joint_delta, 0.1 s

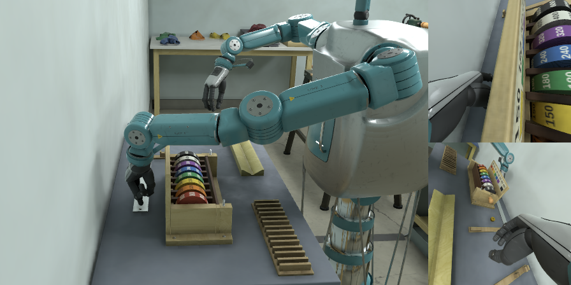R joints 50 95 -58 113 111 -45 -39, 387 -397 153, 0 0 -100, 69 72 0, 20, tips 15 29 125, 24 65 126, 6 64 126. L joints 73 4 -57 27 66 -73 -28, 591 125 36, -35 18 -92, -62 69 37, 0, tips 32 -78 94, 30 -110 121, 5 -40 64. Torso joints 361. Base. Camera 531 1236 601, -8 -94 -34, -100 8 3

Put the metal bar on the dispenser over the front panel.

R500498501498499498501500t500500500i500501500m500500500 L498496498490496508495500t501499500i499500501m500500500 B500500500
